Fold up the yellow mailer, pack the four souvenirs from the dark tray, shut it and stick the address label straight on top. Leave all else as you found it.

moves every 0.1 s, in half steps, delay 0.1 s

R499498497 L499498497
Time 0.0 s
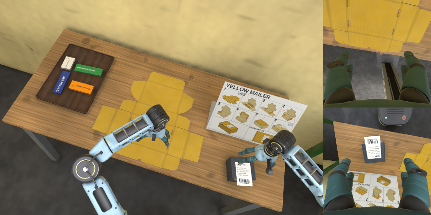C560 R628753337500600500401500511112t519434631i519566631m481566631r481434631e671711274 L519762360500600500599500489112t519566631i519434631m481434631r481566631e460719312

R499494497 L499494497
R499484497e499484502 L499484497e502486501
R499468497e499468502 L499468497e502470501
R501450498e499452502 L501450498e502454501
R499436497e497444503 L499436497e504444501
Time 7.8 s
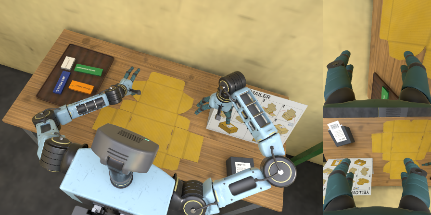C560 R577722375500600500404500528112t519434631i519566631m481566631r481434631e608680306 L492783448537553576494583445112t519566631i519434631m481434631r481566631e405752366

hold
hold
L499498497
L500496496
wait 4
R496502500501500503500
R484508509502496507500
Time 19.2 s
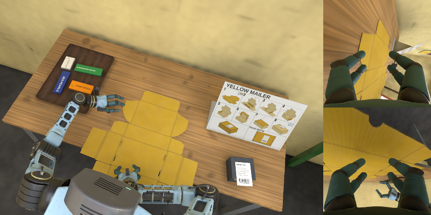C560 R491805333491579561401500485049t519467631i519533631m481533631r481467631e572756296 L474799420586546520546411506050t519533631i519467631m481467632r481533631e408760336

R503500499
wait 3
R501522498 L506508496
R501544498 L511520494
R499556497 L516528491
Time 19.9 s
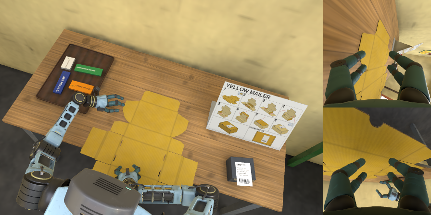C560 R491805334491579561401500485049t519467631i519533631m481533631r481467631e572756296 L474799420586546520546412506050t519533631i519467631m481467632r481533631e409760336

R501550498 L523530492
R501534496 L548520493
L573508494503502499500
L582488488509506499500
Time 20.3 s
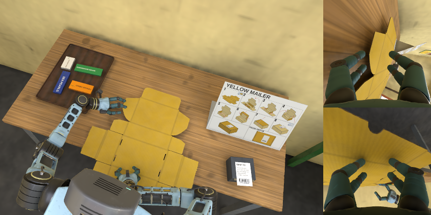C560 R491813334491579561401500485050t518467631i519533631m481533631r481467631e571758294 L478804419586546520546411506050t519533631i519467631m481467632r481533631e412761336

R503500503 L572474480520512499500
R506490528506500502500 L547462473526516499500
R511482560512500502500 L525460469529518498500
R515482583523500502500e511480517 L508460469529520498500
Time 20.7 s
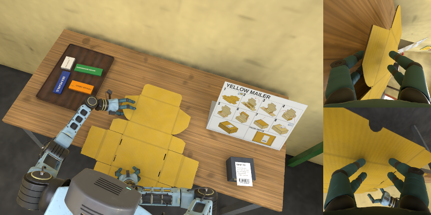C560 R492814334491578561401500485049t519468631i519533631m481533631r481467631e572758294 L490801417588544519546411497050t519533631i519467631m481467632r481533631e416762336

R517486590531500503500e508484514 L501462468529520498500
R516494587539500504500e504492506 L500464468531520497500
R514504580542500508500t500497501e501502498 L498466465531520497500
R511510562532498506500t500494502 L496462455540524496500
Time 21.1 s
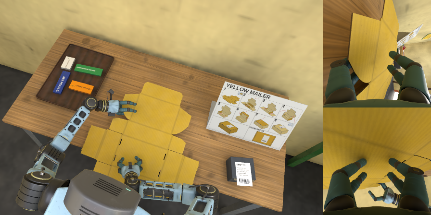C560 R494810347490569572401501486045t519471630i519533631m481533631r481467631e572756296 L491795412590541517544413477050t519533631i519467631m481467632r481533631e412764333

Rt500492502 L492458443551532496500m500501499
Rt501490503 L483456427564544495500m500503499
Rt501489503 L477458414571554493500m500505499
R503512508503498503500t502488503 L473464408575562490500m500506499
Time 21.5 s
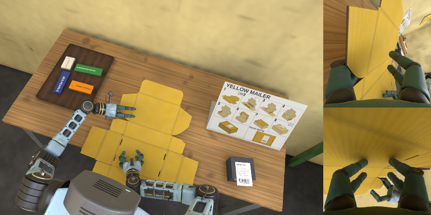C560 R494810354489559580401501486044t517473629i519533631m481533631r481467631e572756296 L490788403593536512537423448050t519533631i519467631m481463631r481533631e407766327

Rt502488502 L471474408575568490500
Rt502489502 L472486410571574487500m500507499
Rt503490501i500501500 L472496412567578483500i500501500m500508499
Rt503490501 L473506413565578476500m500508499
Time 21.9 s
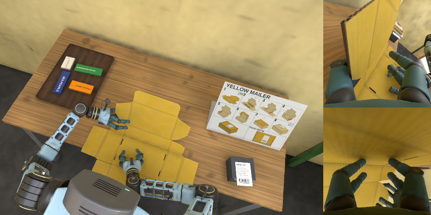C560 R494810355488558581401501485048t518468631i519532631m481533631r481467631e572756296 L485783388595531492508453412051t519533631i519466631m481464631r481533631e401767323

Ri500502501 L473518413563578470500m500508499
Rt502493500 L475532409567572466500m500508499
Rt502494500 L476546407570564463500
L477562408576548458500m500506500
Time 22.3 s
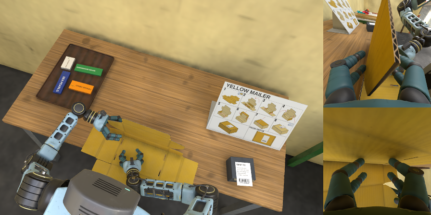C560 R494810356488557581401501485051t519465632i519533631m481533631r481467631e572756296 L480786374590526464465490407050t519533631i519467631m481467630r481533631e402767323

Rt502495500 L478572412578536457500
L482570429571526459500
L485560449560520465500m500503501
Rt502496499 L492540471540514479500m500502501
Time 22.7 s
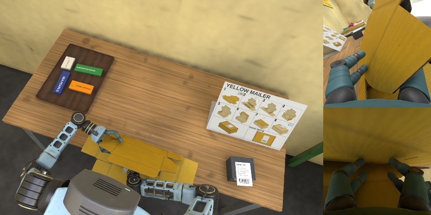C560 R494810356488557581401500485051t519465632i519533631m481533631r481467631e572756296 L476796359586524454448538424050t519533631i519467631m481470631r481533631e401770315

Ri500502500 L498522484521508491500m500504500
Rt501496500 Lm500509500
Rt501497500 Lm500512499
Rt500501500i500496500m500496500r500504500 Lm500514499
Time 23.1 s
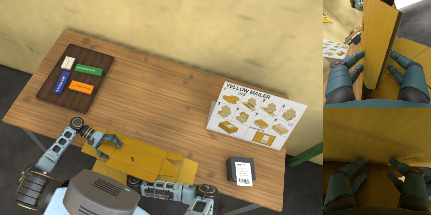C560 R494810356487557581401500485052t519465631i519533631m481533631r481467631e573756296 L475800356586524454450557435052t519533631i519465631m481460631r481533631e400771312

Rt500506500i500490499m500491499r500510499 Lm500516499
Rt500510499i500485498m500486498r500514498 Li500503500m500517499
Rt500509499i500487498m500490498r500510498 Lm500518499
Rt500506499i500492499m500498499r500502499 Lm500519498
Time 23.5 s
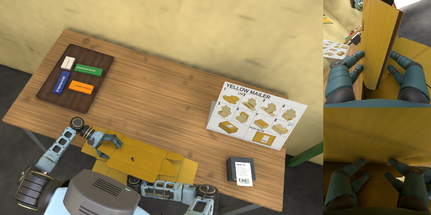C560 R494810356487557581401500485044t518469631i519530631m481524630r481477630e573756296 L475800356586524454450557435051t519533631i519466631m481461631r481533631e400771312

Rt500501500i500498500m500504501r500496501 Li500503500m500520498
Rt500499500i500499500m500507501r500493501 Lm500521498
Rt500498500i500501500m500506501r500494501 Lm500521497
Rt501497501i500502501m500505501r500494501 L506494500486498508500t500513500i500488500m500508500r500513500e496494511
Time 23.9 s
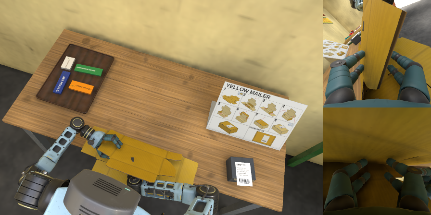C560 R494810356487557581401499485040t518472630i519528630m481526630r481475630e573756296 L475800357586524454450557435050t519533631i519467631m481462631r481533631e400771312

Ri500503501m500504501 L510476512467492519500t500517500i500481500m500502501r500517500
Rr500496500 L517454534442486534500i500481499m500499501
Rm500502500 L524432561423480543500i500490499m500496501
Rt500496501m500502500r500498500 L528424584415468549500m500494501
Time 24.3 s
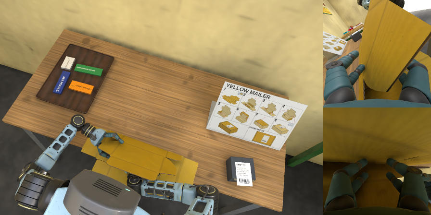C560 R494810356487557581401499485040t518472630i519528630m481530631r481470631e573756296 L476796359585524454448538423082t519549631i519451631m481462632r481548632e400770315

Ri500503501 L530428595416454547500m500493500
L529444597420438542500i500501500m500493499
L530460595424426537500m500493499
L530476595428418530500
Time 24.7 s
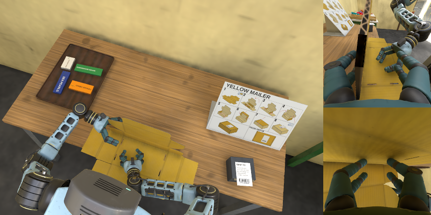C560 R495810356487557581401499485042t518471631i519529630m481531631r481469631e573756296 L481785375590526464467485407085t519550631i519449631m481454632r481550631e402766324

L533488594428416526500m500497499
L534502595426416519500
L534512596422420513500
L512516586433434508500
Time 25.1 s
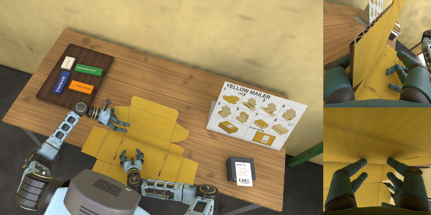C560 R495810356487557581401499485042t518471631i519529630m481531631r481469631e573756296 L486784391595531494513445418084t519550631i519450631m481450631r481550631e402766324

L477510571454454504500
R500500494i500503500 L438502549476474501500
R499486487 L407494537
R495470481 L389490526504500501500
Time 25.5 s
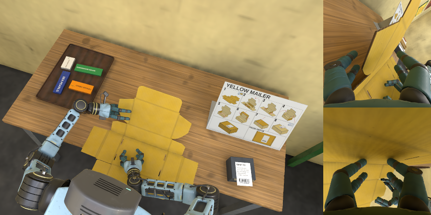C560 R495810356487558581401499485044t518470631i519529631m481531631r481469631e573756296 L482786402594534509532426441084t519550631i519450631m481450631r481550631e403765326

R492458476 L382486517516512502500
R498458471496494494500t500499500i500502501m500502500r500498500 L399486502535530505500
R504466467491486486500 L430488488557548509500
R512474464484476479500 L460490476571564510500
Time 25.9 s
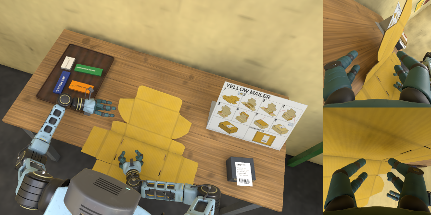C560 R494804352487559580401501483048t518468631i519532631m481532631r481468631e574755295 L464784405594535505528434431084t519550631i519450631m481450631r481550631e396762327

R515480461481472476500 L480492469581572512500
R519484462480470473500 L486492465583574513500
R519490462481468471500 L486492465586576511500
R520494465479466471500 L485492462585576513500
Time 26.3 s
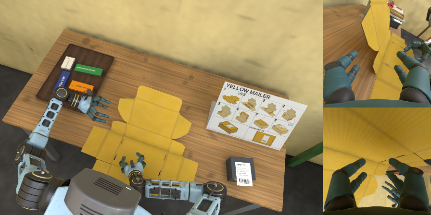C560 R496801346484568571406512468049t518468631i519533631m481533631r481467631e579750297 L460783400589543487499472404084t519550631i519450631m481450631r481550631e396758331

R518496464477466470500 L486490463585576513500
R520496465477466470500e515452523 L486490463583576513500
R521496463477466470500 L486490463583576513500
R521496463477466470500 L486492463583576513500
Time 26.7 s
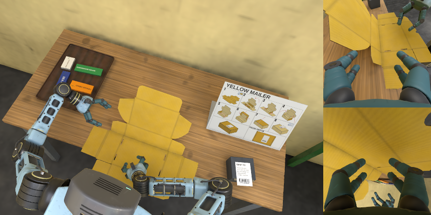C560 R499801340484578560417522449049t518468631i519533631m481533631r481467631e582743299 L457782394577559476459517410084t519550631i519450631m481450631r481550631e394755333

R520498465477466470500 L487492461583576513500
R520498465475466469500 L487492461583574513500
R518498464475466469500 L488490459581574512500e454478480
R518496464477466470500 L496496455580574514500
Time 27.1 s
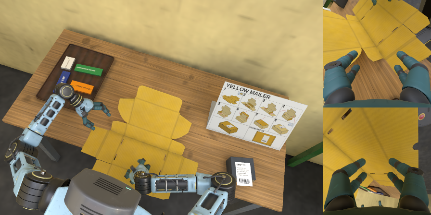C560 R503801334488587547433528431049t518467631i519533631m481533631r481467631e583736303 L454781388562576479426546451084t519550631i519450631m481450631r481550631e389752332

R518496464477466470500 L514506447576574519500
R519500462477468470500 L547522439565566527500
R518504460477468470500 L586542432544552536500
R516508457478470472500 L617556429527536540500
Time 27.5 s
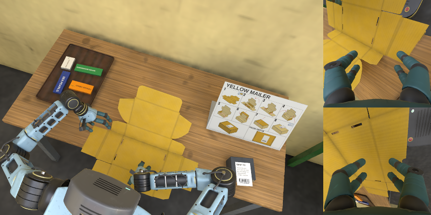C560 R506800328496594535452528417049t518467631i519533631m481533631r481467631e582731306 L457783380545589492411545504084t519550631i519450631m481450631r481550631e383750328

R515510456478470472500 L634564429516524542500
R509512459483476478500 L640564430513518544500
R501518458489484485500 L640564430511516543500
R494524459 L630560434512514541500
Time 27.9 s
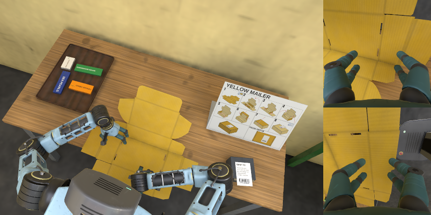C560 R508802322505597524470525408049t518467631i519533631m481533631r481467631e579729310 L478794370521598495405521521084t519550631i519450631m481450631r481550631e398756335

R491528462 L612552442510512536500
R491524469 L581538456509508527500
L547520473
L518508487
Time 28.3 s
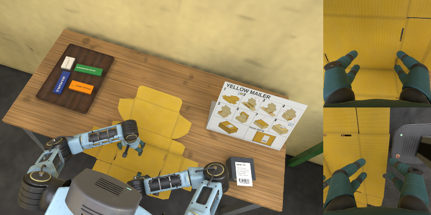C560 R507806316507597523472524407049t518467631i519533631m481533631r481467631e576732311 L495803361501600499404501528084t519550631i519450631m481450631r481550631e421759340

hold
hold
hold
R501500498
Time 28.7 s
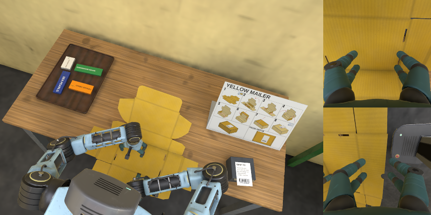C560 R507807315507597523472524407049t518467631i519533631m481533631r481467631e576733311 L496803361500600500404500528084t519550631i519450631m481450631r481550631e424759340

hold
R498518499508500497500 L500516500500502500500
R496550500520502493500 L500546504500504500500
R496564511532504489500 L500568506
R503554531544504487500 L500568504
